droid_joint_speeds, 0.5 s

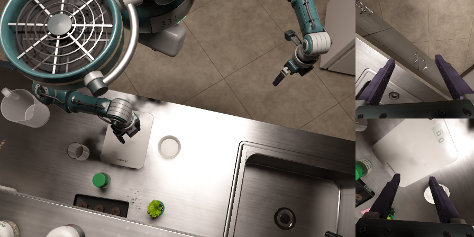R joints 16 53 -28 122 49 -103 32, 272 -267 135, 5 -8 -100, -16 98 -9, 57. L joints 64 48 -64 76 72 -91 24, 397 295 175, 0 0 -100, 0 100 0, 80. Torso joints 764. Camera 524 -223 1123, -21 12 -97, 54 84 -1

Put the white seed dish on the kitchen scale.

[0.42, -0.83, -0.95, -0.53, -0.90, -0.07, -0.25, 0.76, 0.00, 0.00, 0.00, 0.00, 0.00, 0.00, 0.00, 0.00, 0.000]
